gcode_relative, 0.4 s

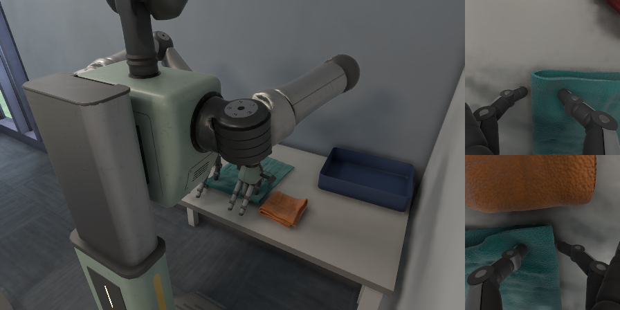R 370 -104 20, 6 0 -100, -100 7 -6, 40, tips 0 -30 145, 23 103 129, 0 28 146, -23 102 129. L 369 77 21, 5 -1 -100, 100 -7 5, 41, tips 0 30 145, 23 -103 129, 0 -28 146, -23 -103 129. Base. Camera -407 -509 726, 72 45 -52, 52 -85 -1

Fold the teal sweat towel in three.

T1 G91 G1 X2.5 Y-0.7 Z-0.6 A0.1 B0.3 C0.0 S27.5
T1 M100 (thumb) 0.0 6.6 -0.2
T1 M100 (middle) 0.0 -7.3 0.1
T2 G91 G1 X3.1 Y0.3 Z-0.3 A0.2 B0.4 C0.0 S27.8
T2 M100 (thumb) 0.0 -6.3 0.0
T2 M100 (middle) 0.0 6.8 0.1
